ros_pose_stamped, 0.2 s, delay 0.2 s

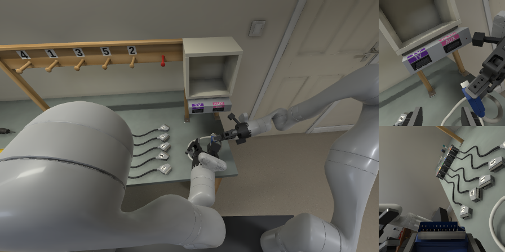R 440 -134 179, -19 96 -20, 49 -9 -87, 52. L 366 -63 236, 95 -11 -30, -23 -89 -40, 45. Camera 22 -1 744, 66 -1 -75, -2 -100 0
right_pose: {position: {x: 0.4400, y: -0.1343, z: 0.1786}, orientation: {x: -0.731, y: -0.260, z: -0.091, w: 0.624}}
right_gripper: {position: 0.0520}
left_pose: {position: {x: 0.3664, y: -0.0633, z: 0.2363}, orientation: {x: -0.778, y: 0.217, z: -0.583, w: 0.092}}
left_gripper: {position: 0.0454}

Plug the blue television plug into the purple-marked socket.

right_pose: {position: {x: 0.4419, y: -0.1467, z: 0.1807}, orientation: {x: -0.699, y: -0.168, z: -0.009, w: 0.695}}
right_gripper: {position: 0.0421}
left_pose: {position: {x: 0.3680, y: -0.1032, z: 0.2027}, orientation: {x: -0.729, y: 0.132, z: -0.671, w: 0.042}}
left_gripper: {position: 0.0425}
